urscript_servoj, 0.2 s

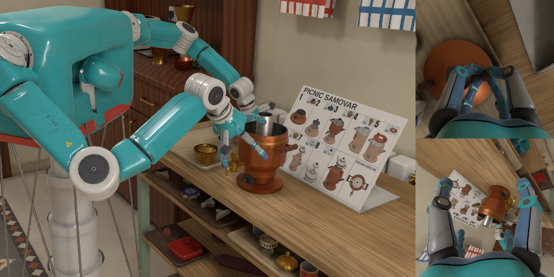R joints 49 17 -32 98 -129 80 95, 509 8 248, 31 60 -74, -82 56 11, 126, tips 0 -73 123, 72 0 123, 0 72 123, -72 0 123. L joints 29 79 -59 87 -119 42 10, 444 579 41, 35 17 -92, 90 -34 28, 15, tips 0 14 123, 14 0 123, 0 -14 123, -15 0 123. Torso joints 482. Base. Camera 734 -1048 675, -27 89 -36, 95 30 4
servoj([0.8491, 0.3046, -0.5549, 1.7144, -2.2441, 1.3921, 1.6576]) # right
rq_move(0) # right
set_thumb([0.000, -0.073, 0.123]) # right
set_index([0.072, 0.000, 0.123]) # right
set_middle([0.000, 0.072, 0.123]) # right
set_ring([-0.072, 0.000, 0.123]) # right
servoj([0.5101, 1.3812, -1.0374, 1.5151, -2.0817, 0.7327, 0.1815]) # left
rq_move(225) # left
set_thumb([0.000, 0.014, 0.123]) # left
set_index([0.014, 0.000, 0.123]) # left
set_middle([0.000, -0.014, 0.123]) # left
set_ring([-0.015, 0.000, 0.123]) # left
set_torso([0.482])
set_base([0.000, 0.000, 0.0000])

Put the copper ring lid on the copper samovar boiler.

servoj([0.5102, 1.3820, -1.0370, 1.5163, -2.0823, 0.7330, 0.1824]) # left
rq_move(255) # left
set_thumb([0.000, -0.008, 0.110]) # left
set_index([-0.015, 0.000, 0.103]) # left
set_middle([0.000, 0.015, 0.103]) # left
set_ring([0.015, 0.000, 0.103]) # left
set_base([0.000, 0.000, 0.0001])
